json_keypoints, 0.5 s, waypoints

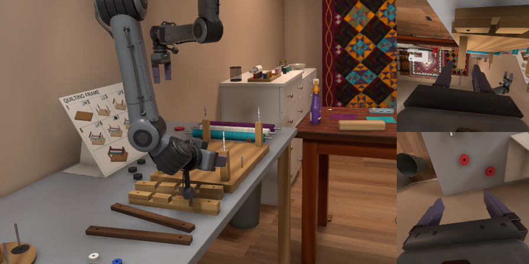R 380 -429 1036, 0 0 -100, 0 100 0, 94. L -150 230 913, -8 -93 -35, 99 -11 9, 46. Base. Camera -554 1149 1262, 42 -87 -26, -90 -42 -6
{"right": {"points": [380.3, -430.0, 1156.5, 380.4, -486.4, 1036.2, 380.4, -372.4, 1036.7]}, "left": {"points": [-141.0, 342.5, 954.3, -117.6, 226.6, 915.4, -182.8, 234.1, 909.6]}, "base": [0.0, 0.0, 0.000]}

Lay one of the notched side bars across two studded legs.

{"right": {"points": [380.2, -430.0, 1156.5, 380.2, -486.5, 1036.2, 380.2, -372.5, 1036.7]}, "left": {"points": [-96.8, 346.0, 974.7, -99.6, 243.6, 903.3, -155.2, 280.4, 886.0]}, "base": [-0.1, 0.0, 0.000]}
